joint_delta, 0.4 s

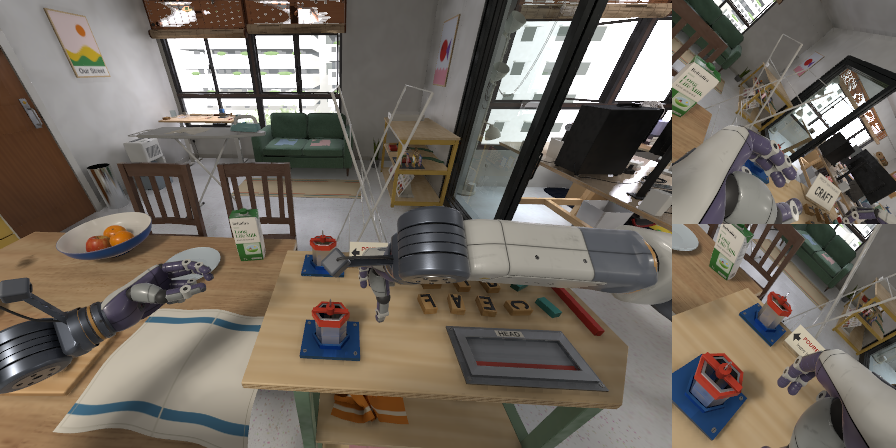R joints 97 34 -82 127 -116 89 -100, 458 -43 1016, 1 1 -100, 98 22 1, 63, tips 15 8 124, 24 86 126, 6 86 125, -10 40 66, -22 39 60. L joints 55 100 -79 126 46 27 122, 443 267 1053, 17 -98 0, -98 -17 0, 18, tips 15 -31 125, 24 -63 125, 6 -64 125, -10 -40 66, -22 -40 59. Torso joints 638. Camera 139 5 1372, 85 6 -53, 7 -100 0

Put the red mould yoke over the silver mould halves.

R497644535563558440359499t500500500i500501500m500500500r500500500l501500500 L500500500500500500500501t500500500i500501500m500500500r500500499l500500500
